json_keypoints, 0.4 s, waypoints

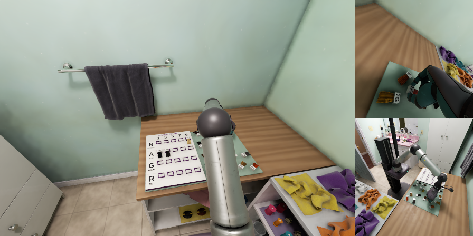R 627 -198 42, 0 0 -100, -22 -97 0, 8, tips 15 30 124, 16 63 126, 7 44 67, -10 40 59, -21 39 54. Base. Camera 30 147 639, 79 -6 -61, -7 -100 0
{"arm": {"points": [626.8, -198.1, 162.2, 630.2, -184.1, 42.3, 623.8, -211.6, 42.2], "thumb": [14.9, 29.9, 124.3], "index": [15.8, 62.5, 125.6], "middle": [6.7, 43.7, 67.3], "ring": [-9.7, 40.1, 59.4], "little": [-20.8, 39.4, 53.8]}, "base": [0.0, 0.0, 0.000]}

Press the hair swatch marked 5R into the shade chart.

{"arm": {"points": [570.8, -123.7, 205.3, 572.4, -113.6, 85.4, 569.4, -133.4, 85.3], "thumb": [16.2, 46.1, 119.3], "index": [18.0, 46.7, 119.8], "middle": [6.7, 43.7, 64.0], "ring": [-9.8, 40.7, 57.6], "little": [-21.0, 40.4, 52.1]}}
